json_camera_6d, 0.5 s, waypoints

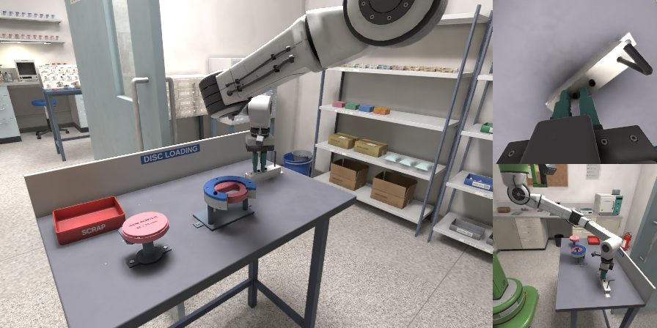R 46 15 1050, -1 93 36, 99 -4 14, 18. Base. Camera 441, 2 -93 -36
{"arm": {"position": [0.046, 0.015, 1.050], "rotation": [-0.140, -0.362, 0.922, 0.990, -0.037, 0.135], "gripper": 0.018}, "base": [0.000, 0.000, 0.000]}

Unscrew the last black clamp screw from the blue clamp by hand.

{"arm": {"position": [0.044, -0.006, 1.034], "rotation": [-0.131, -0.362, 0.923, 0.991, -0.034, 0.127], "gripper": 0.022}, "base": [0.000, 0.000, 0.000]}
